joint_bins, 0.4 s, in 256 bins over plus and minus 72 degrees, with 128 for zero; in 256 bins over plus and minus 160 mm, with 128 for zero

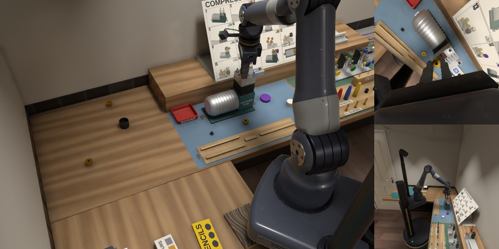R joints 47 34 86 0 59 -75, 372 -334 185, 1 0 -100, 47 -88 1, 20. Torso joints 580. Base. Camera 79 685 964, 32 -63 -71, -89 -46 1

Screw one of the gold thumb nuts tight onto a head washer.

128 128 128 128 128 219 0 128 128 128 128
